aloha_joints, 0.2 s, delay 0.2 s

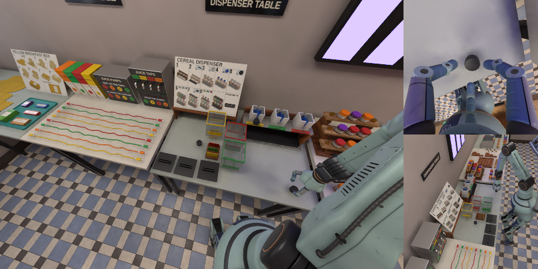R joints 53 31 132 27 14 88, 189 -287 25, 0 1 -100, -98 -22 0, 56, tips 0 -36 147, 31 18 147, -31 18 147. Torso joints 280. Base. Camera 45 205 721, 58 -4 -81, -7 -100 0
[0.924, 0.548, 2.305, 0.471, 0.243, 1.541, 0.39, 0.000, -0.036, 0.147, 0.031, 0.018, 0.147, -0.031, 0.018, 0.147, 0.280, 0.000, 0.000, 0.000]

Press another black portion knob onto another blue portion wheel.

[0.924, 0.593, 2.294, 0.537, 0.211, 1.473, 0.40, 0.000, -0.036, 0.147, 0.032, 0.018, 0.146, -0.032, 0.018, 0.146, 0.280, 0.000, 0.000, 0.000]
